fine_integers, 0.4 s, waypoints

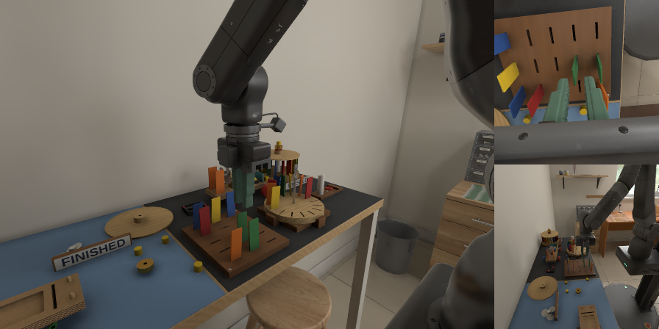R 458 56 911, 0 -1 -100, -100 0 0, 18. Base. Camera 93 339 1117, 75 -60 -28, -63 -78 0
45760,5640,91141,22204,-22145,90,1777,0,0,0

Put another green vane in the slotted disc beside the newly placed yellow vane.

45697,5781,87820,22366,-22077,46,1777,-10,-9,1
